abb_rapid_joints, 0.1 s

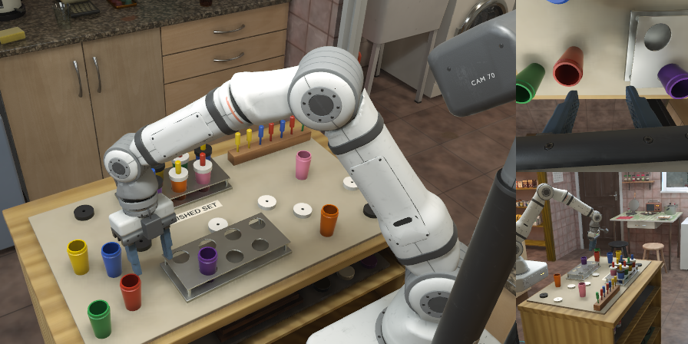R joints -44 31 96 7 62 34, 417 380 1024, -18 -4 -98, 12 -99 1, 57. Torso joints 539. Base. Camera -305 631 1815, 66 -44 -61, -53 -85 5
MoveAbsJ [-44.4,30.6,96.2,6.6,62.3,34.2], vmax, fine, tool0;
g_MoveTo 56.7;
Set_torso [539.1];
Set_base [0.0,0.0,0.0];

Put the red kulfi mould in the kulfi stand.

MoveAbsJ [-48.4,30.6,96.2,2.3,54.8,43.4], vmax, fine, tool0;
